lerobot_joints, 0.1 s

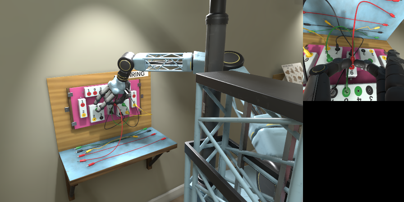R joints -71 61 84 80 -76 64 -47, -298 812 995, -25 43 -87, -93 -37 8, 4, tips 0 -16 159, 30 105 172, 0 11 161, -30 93 176. Torso joints 337. Base. Camera -418 -308 1342, 28 91 -29, 95 -30 -1
{"j1.pos": -71.1, "j2.pos": 61.0, "j3.pos": 84.4, "j4.pos": 80.1, "j5.pos": -76.0, "j6.pos": 64.2, "j7.pos": -46.9, "grip.pos": 3, "thumb_x.pos": 0.0, "thumb_y.pos": -16.5, "thumb_z.pos": 159.2, "index_x.pos": 30.3, "index_y.pos": 105.4, "index_z.pos": 172.0, "middle_x.pos": 0.0, "middle_y.pos": 10.7, "middle_z.pos": 160.8, "ring_x.pos": -30.3, "ring_y.pos": 93.4, "ring_z.pos": 176.5, "t1.pos": 336.9, "forward.pos": 0.0, "left.pos": 0.0, "turn_left.pos": 0.0}

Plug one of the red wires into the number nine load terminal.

{"j1.pos": -73.6, "j2.pos": 61.7, "j3.pos": 83.9, "j4.pos": 75.0, "j5.pos": -73.8, "j6.pos": 67.3, "j7.pos": -50.2, "grip.pos": 0, "thumb_x.pos": 0.0, "thumb_y.pos": -6.5, "thumb_z.pos": 153.2, "index_x.pos": 30.3, "index_y.pos": 106.6, "index_z.pos": 170.9, "middle_x.pos": 0.0, "middle_y.pos": -3.3, "middle_z.pos": 152.6, "ring_x.pos": -30.3, "ring_y.pos": 94.0, "ring_z.pos": 176.4, "t1.pos": 336.9, "forward.pos": 0.0, "left.pos": 0.0, "turn_left.pos": 0.0}
